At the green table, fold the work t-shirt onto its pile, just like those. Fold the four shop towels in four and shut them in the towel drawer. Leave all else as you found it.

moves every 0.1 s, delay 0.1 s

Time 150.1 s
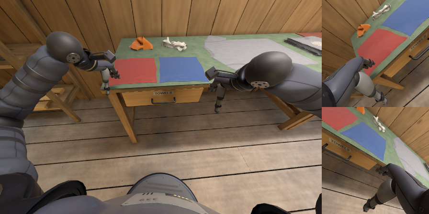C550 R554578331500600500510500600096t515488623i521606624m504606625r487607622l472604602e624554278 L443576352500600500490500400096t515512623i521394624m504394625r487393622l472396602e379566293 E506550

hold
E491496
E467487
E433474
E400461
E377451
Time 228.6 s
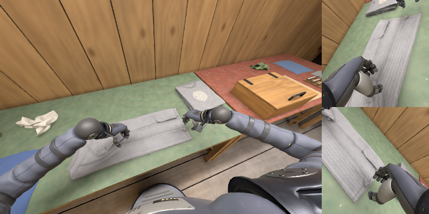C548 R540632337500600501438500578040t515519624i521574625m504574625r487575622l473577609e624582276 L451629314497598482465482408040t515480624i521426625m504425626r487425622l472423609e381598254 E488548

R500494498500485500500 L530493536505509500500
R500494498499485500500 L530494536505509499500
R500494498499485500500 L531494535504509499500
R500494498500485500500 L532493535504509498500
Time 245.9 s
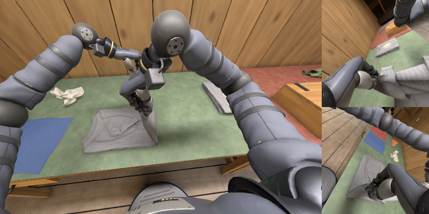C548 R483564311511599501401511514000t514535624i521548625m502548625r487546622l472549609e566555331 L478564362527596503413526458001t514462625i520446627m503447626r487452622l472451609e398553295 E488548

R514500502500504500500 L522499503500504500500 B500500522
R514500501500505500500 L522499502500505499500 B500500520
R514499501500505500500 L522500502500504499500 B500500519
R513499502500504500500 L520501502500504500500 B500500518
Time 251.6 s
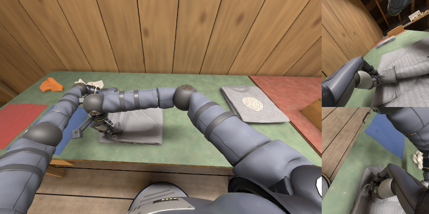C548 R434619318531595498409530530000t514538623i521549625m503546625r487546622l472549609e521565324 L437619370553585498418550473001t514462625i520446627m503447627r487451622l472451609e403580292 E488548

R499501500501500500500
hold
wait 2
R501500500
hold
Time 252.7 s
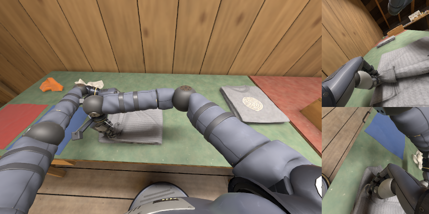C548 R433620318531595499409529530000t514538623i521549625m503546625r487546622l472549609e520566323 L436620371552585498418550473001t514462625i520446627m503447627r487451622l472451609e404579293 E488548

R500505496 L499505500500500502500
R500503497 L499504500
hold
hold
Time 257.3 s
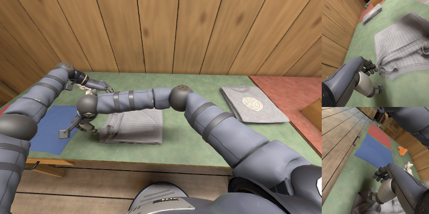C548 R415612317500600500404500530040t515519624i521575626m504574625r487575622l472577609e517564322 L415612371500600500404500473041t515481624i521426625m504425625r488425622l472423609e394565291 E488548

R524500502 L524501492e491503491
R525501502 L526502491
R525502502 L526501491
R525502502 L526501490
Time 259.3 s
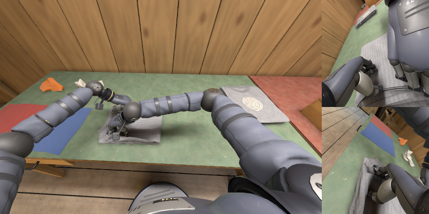C548 R445625322500600500404500530040t515519624i521574626m504574625r487575622l472577609e549573328 L446625356500600500404500473041t515481624i521426625m504425625r488425622l472423609e388576282 E488548

R473500501 L473500502
R473500501 L472501502
R473500501 L472501502
R473500501e475496495 L473500502
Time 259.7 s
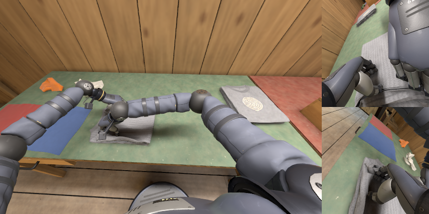C548 R433625322500600500405500530040t515519624i521574626m504574625r487575622l472577609e538573327 L434625357500600500404500473041t515481624i521426625m504425625r488425622l472423609e385576279 E488548

R473500501 L473500502
R473500501 L472500502
R473500501 L473501501t499500501e495494497
R474500501 L473501501
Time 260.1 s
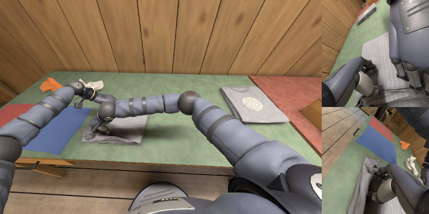C548 R422625323500600500405500530040t515519624i521574626m504574625r487575622l472577609e526572324 L423625357500600500404500473040t515481624i521426625m504425625r488425622l472423609e383575278 E488548

R477499500 L474499502
R485491499i500500499 L480491502
R493482499 L488482501
R499478499 L495477500
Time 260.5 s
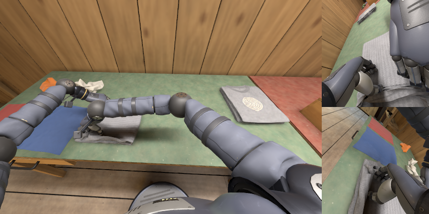C548 R414623322500600500405500530040t515519624i521574625m504574625r487575622l472577609e518571321 L413623358500600500404500473040t515480625i521426625m504425625r488425622l472423609e382573277 E488548

R501479498i500500501 L499479500t500500499
R501484498 L500483500
R500489499 L500489500
R500494500 L500494500
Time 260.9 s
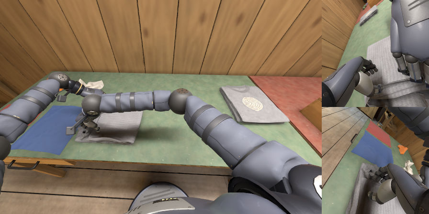C548 R413615322500600500405500530040t515519624i521574626m504574625r487575622l472577609e517568321 L412615358500600500404500473040t515480624i521426625m504425625r488425622l472423609e381570277 E488548

hold
hold
hold
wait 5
Re499489502
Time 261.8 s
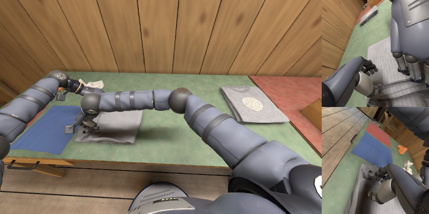C548 R413614322500600500405500530040t515519624i521574626m504574625r487575622l472577609e517567322 L412614358500600500404500473040t515480624i521426625m504425625r488425622l472423609e380569277 E488548

Re498474504
R500499500e498464504
Re497464502
Re494464499 Le499498500
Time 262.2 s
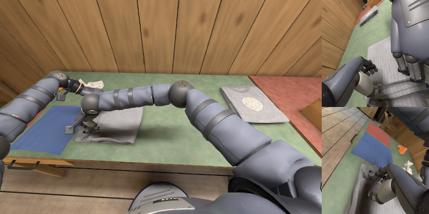C548 R413614322500600500405500530040t515519624i521574626m504574625r487575622l472577609e517558323 L412614358500600500404500473040t515480624i521426625m504425625r488425622l472423609e380569277 E488548

Re494464496
R501498500500501500500t500505500i500494500m500495500r500495500l500494500e494468495 L501499501t500496500i500505500m500504500r500505500l500506500
R507498499500505500500 L506500502500501500500
R512495498500509500500i500494500m500495500r500495500l500494500 L511496505500502500500t500496500i500505500m500504500r500505500
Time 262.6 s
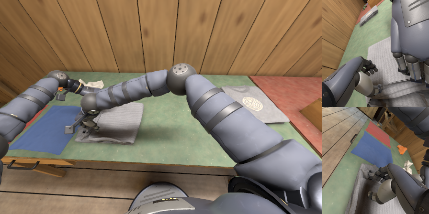C548 R414614322500600500405500530038t515520624i521573626m504573625r487574622l472576609e514543322 L413614358500600500404500473039t515480624i521427625m504426625r488426622l472424609e380568277 E488548

R519493498500513500500t500501500i500498500m500499500r500497500 L517494507500503501500t500496500i500504500m500504500r500504500l500503500
R523492498500516500500t500506499i500495499m500498499 L521493509500504501500t501500500i500501500m500499500r500502500
R524492498500518500500t500503500i500500499m500498500 L522492509500504501500t501491498i500505499m500502500
R523492498500518500500t500505499i500497499m500498499 L521493509500504500500t500498500i500501500m500502500
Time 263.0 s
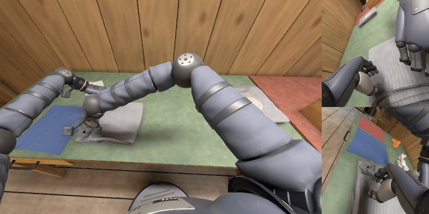C548 R421612321500600500412500547028t515524624i521567626m504569625r487568622l472570609e518537323 L419612361499600500403499477029t515475624i521432625m504431625r488432622l472430609e384568281 E488548

R521492497500518500500t501509498i500496499m500496499 L520494509500504500500t500493499i500504499
R521493497500518500500t500499500i500501500m500500501e505487499 L519495508500504501500t501487497i500508498m500504499
R520494497499518500500i500503501m500501501e505488499 L519495507500504501500t500502501i500498501m500501501
R519495497500518499500e501491498 L518496506500504501500i500496501
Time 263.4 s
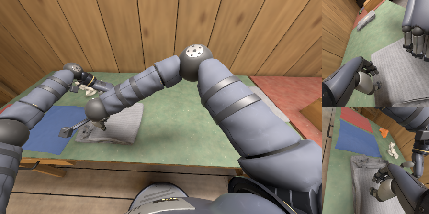C548 R431608320499600501429499571020t516531623i521564625m504566625r487568622l472570609e523531323 L428609365498600500401498484014t516465622i521439624m504434624r488432622l472430609e391566288 E488548

R518496497500517499500e500493498 L518497505500504501500
R516498498500517500500e499494498 L516498504500504501500m500499500
R515499498500518500500 L515498503500503501500
R514500498500518499500 L515499502500503501500
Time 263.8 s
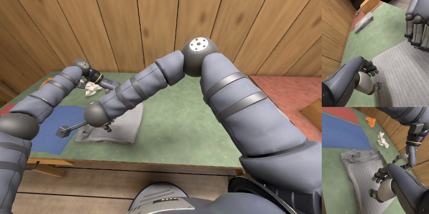C548 R438607319499600500450499587025t515527624i521567626m504567626r487568622l472570609e522528323 L435608367497600500401497490025t515473624i521433625m504433626r488432622l472430609e396565292 E488548

R513500497499517499500 L513500501500504501500
R512500497499517500500 L513500501500504501500
R512501498499518500500 L512501501500504501500
R512502498499518499500e494499497 L512501500500504501500
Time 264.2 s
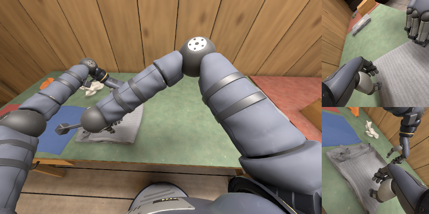C548 R443607318500600500471500596025t515527624i521567626m504567626r487568622l472570609e521528322 L440608368495600500400495494026t515473625i521433625m504432626r488432622l472430609e399565294 E488548

R511502498499518499500 L511501500500504501500
R511501498499517499500 L511501500500504501500
R510501498498517500500 L511502500500504501500
R510502499498518500500 L510502501500504501500
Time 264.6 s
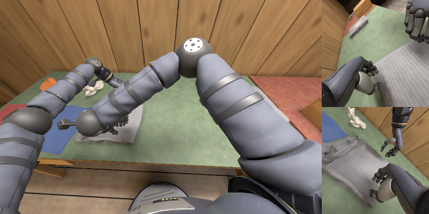C548 R449607317500600498500502600025t515527624i521567626m504567626r487568622l472570609e519529321 L446609368494600500400494501026t515473625i521433625m504432626r488432622l472430609e403565297 E488548

R510503498498518500500 L510503501500504501500
R509503498499517500500 L510503500500503501500
R509502498499517500500e497502499 L510502499500503501500
R509502498498518500500e497502499 L510502500500504501500
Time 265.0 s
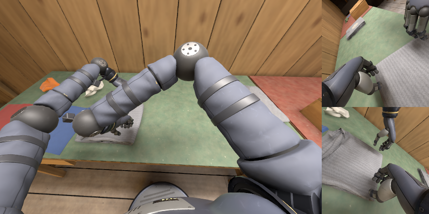C548 R452608316499600496523504597025t515527624i521567626m504567626r487568622l472570609e517531321 L449610368492600501400492506026t515473625i521433625m504432626r488432622l472430609e406565298 E488548

R509503499498518500500 L510502500500504501500
R508503499498517501500 L511503500500503501500
R508503499498517501500 L512503500500502501500
R509503499499518501500 L511503500500502502500
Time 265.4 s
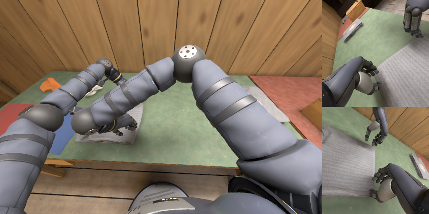C548 R456609316497600494547507588025t515527624i521567626m504567626r487568622l472570609e517533321 L454611368491600501401491511026t515473625i521433625m504432626r488432622l472430609e409565300 E488548

R509504499499518501500 L512503500501502502500
R508505499499517501500 L512503500501502501500
R508505499498517501500 L512504500500502501500e508499503
R507506499498518501500 L512505500500502501500e508497504
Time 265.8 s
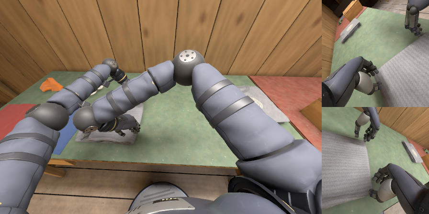C548 R459611315493600493568510573025t515527624i521567626m504567626r487568622l472570609e517536322 L459612368489599502402489514026t515473625i521433625m504432626r488432622l472430609e413565301 E488548

R507507499499518501500 L513505500500502501500
R507507499499517501500e501503501 L512505500500502501500
R506506499499513501500e498492498 L510505500
R504505496499509500500e486460484 L508504500501501501500
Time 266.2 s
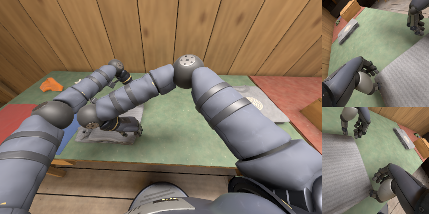C548 R462614315490599493584512552025t515527624i521567626m504567626r487568622l472570609e518539323 L464614368487599502402487517026t515473625i521433625m504432626r488432622l472430609e416565303 E488548

R503504498499509501500e478442472 L507503500
R502502501500509501500e484458477 L506502499500501500500
R502501502500506501500
L502501501
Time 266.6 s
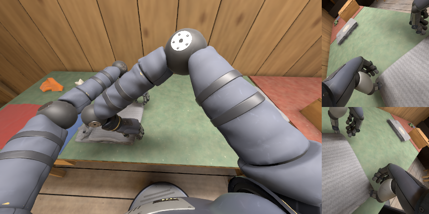C547 R464616315488599495591513540025t515527624i521567626m504567626r487568622l472570609e512522316 L467616368487599503403486518026t515473625i521433625m504432626r488432622l472430609e419565304 E488548

L501501501
hold
hold
hold
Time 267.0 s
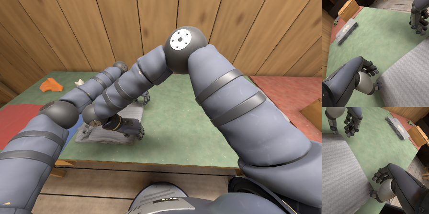C548 R464616315487599494591514538025t515527624i521567626m504567626r487568622l472570609e512522315 L467616368487599502403486518026t515473625i521433625m504432626r488432622l472430609e419565304 E488548

R501502500500498500500 L501502500
R501505501500496500500e501504502 L501505501
R502508502500494500500e503509505 L501508501
R502511502500492500500e504513507 L502511501
